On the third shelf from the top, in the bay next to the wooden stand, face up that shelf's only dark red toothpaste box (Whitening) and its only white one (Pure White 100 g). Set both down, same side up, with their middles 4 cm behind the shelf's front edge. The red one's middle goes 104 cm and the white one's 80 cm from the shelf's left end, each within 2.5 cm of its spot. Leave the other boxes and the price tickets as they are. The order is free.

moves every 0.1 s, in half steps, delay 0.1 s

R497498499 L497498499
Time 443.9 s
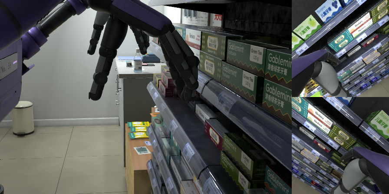C513 R498545448500600500599500512168t526482716i537682718m507683719r478684713l451681680e391546379 L473538599500600500401500488168t526519716i537318718m507317719r478316713l451319680e421479715

R497498499 L497498499t512493502i501494498m500498500
Lt564454501i503474488m500484498r499493498l499499499
Lt600402476i507449470m500460492r498479493l495492495
Lt584361441i508443458m500441479r494449475l489482487
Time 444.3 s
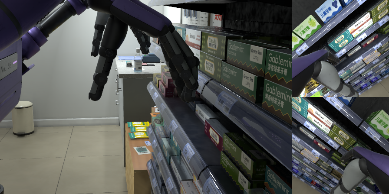C513 R498546448500600500599500512168t526482716i537682718m507683719r478684713l451681680e391546379 L473538599500600500401500488161t573491720i539302712m507305718r478311712l451321681e422479715

Lt512355419i506462468m501439465r493450471l482468473
Lt466399439m501467477r494461470l484473474
Lt468456474i502492491m501482484r497484486l491484484
Lt485490497i501499498m500495495
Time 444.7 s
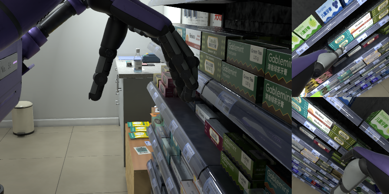C513 R498546448500600500599500512168t526482716i537682718m507683719r478684713l451681680e391546379 L473538599501600500401501488051t609325633i545258681m508239686r470253677l433292658e421479715

Lt500501501i498527514m500516512r501508507l499501500
Lt504504503i496570517m500563528r503542524l502516510
Lt507507504i495588500m501594516r506582521l507551518
Lt506506503i497564485m501586494r505582504l511573506
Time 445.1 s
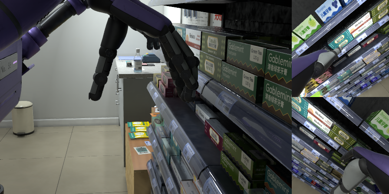C513 R498546448500600500599500512168t526482716i537682718m507683719r478684713l451681680e391546379 L473538599500600500401500488001t606325636i542314699m508283708r472281695l434302664e422479715

Lt506505501m500547488r503559488l509561494
Li500508495r501527490l504531490
Lt502503502m500506497r501511495l501510496
Lr501506496l501506496
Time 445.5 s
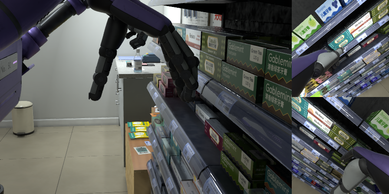C513 R498546448500600500599500512168t526482716i537682718m507683719r478684713l451681680e391546379 L473538599500600500401500488000t613331638i540359683m508350697r476359689l444375663e422479715

L502514492500502493500r500503497
L508536477499504484500
L515562465499506477500
L521576456500508471500
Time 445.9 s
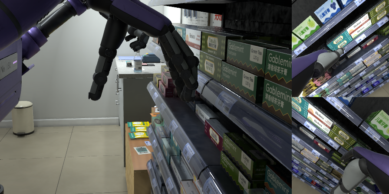C513 R498545448500600500599500512168t526482716i537682718m507683719r478684713l451681680e391546379 L475543596508600500401508490000t612333639i540359683m509352694r477363685l445379660e422480714

L523584452500508468500
L523584452497508468500
L524586454497510468500
L524588454497510468500
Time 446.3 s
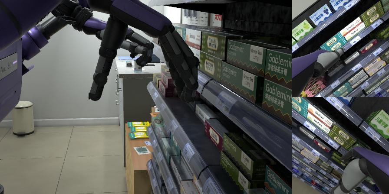C513 R498546448500600500599500512168t526482716i537682718m507683719r478684713l451681680e391546379 L483561586531595499405531496000t613333639i540359683m509352694r477363685l445379660e429484707

L524588454497510468500
L523590452497510468500
L526588453497508468500
L531586454498508470500
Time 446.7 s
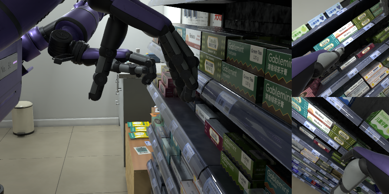C513 R498546448500600499599500512168t526482716i537682718m507683719r478684713l451681680e391546379 L491580576554584495416554502000t613333639i540359683m509352694r477363685l445380660e438492694

L543578456498508472500
L559566462497506478500
L577546471497504485500
L590526479497504492500
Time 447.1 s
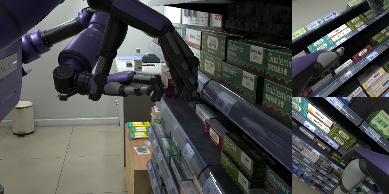C513 R498546448500600499599500512168t526482716i537682718m507683719r478684713l451681680e391546379 L504595567569572492428569506000t613333639i540359683m509353694r477363685l445380660e446504678

L596510485498502497500
L597500489
L598494491
L598492491
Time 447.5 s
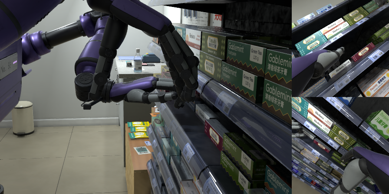C513 R498546448500600499599500512168t526482716i537682718m507683719r478684713l451681680e391546379 L526598563570571492429570507000t613333639i540359683m509353694r477363685l445380660e448509676

L599494492
L599496492
L596494492
L594492491e519558504
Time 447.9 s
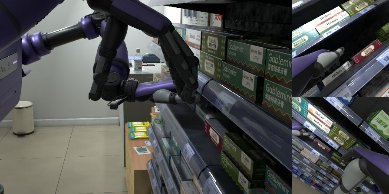C513 R498546448500600499599500512168t526482716i537682718m507683719r478684713l451681680e391546379 L548598561569572492428569507000t613333639i540359683m509353694r477363685l445380660e449512676

L580492493e523572508
L563496496e520568508
L538496498e515554504
hold
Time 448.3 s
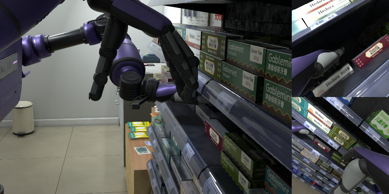C513 R498546448500600499599500512168t526482716i537682718m507683719r478684713l451681680e391546379 L565598559568572492428569507000t613333639i540359683m509352694r477363685l445380660e452520675

L498494501
hold
hold
L497508499498502504500
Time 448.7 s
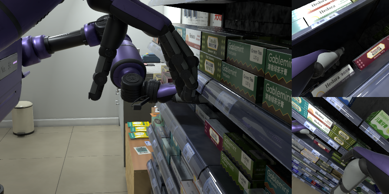C513 R498545448500600500599500512168t526482716i537682718m507683719r478684713l451681680e391546379 L565597559570570490430571506000t613333639i540359683m509353694r477363685l445380660e452522676

L494520499496506512500
L491528501497506517500
L491532504495506518500
L486526500494506516500
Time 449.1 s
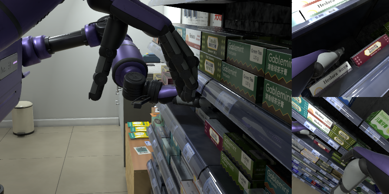C513 R498546448500600500599500512168t526482716i537682718m507683719r478684713l451681680e391546379 L564603559563577487423564507000t613333639i540359683m509353694r477363685l445380660e453523678

L480518499496506512500
L470508499
L462500497
L456498496
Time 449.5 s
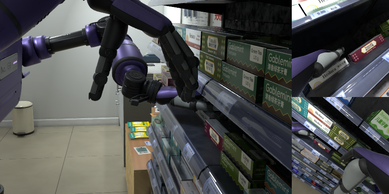C513 R498546448500600500599500512168t526482716i537682718m507683719r478684713l451681680e391546379 L559607559557581483419558508000t613333639i540359683m509353694r477363685l445380660e452523683

L452500497501500502500
L449500496
L449498496
L450498498
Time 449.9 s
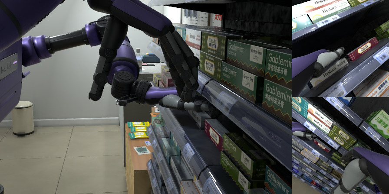C513 R498546448500600500599500512168t526482716i537682718m507683719r478684713l451681680e391546379 L549607558557580482420559508000t613333639i540359683m509353694r477363685l445380660e452522684

L453500499
L466500499
hold
hold
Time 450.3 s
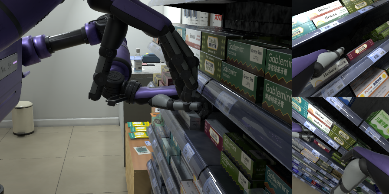C513 R498546448500600500599500512168t526482716i537682718m507683719r478684713l451681680e391546379 L541607558557580482420559508000t613333639i540359683m509353694r477363685l445380660e452521685

hold
hold
L496498501
hold
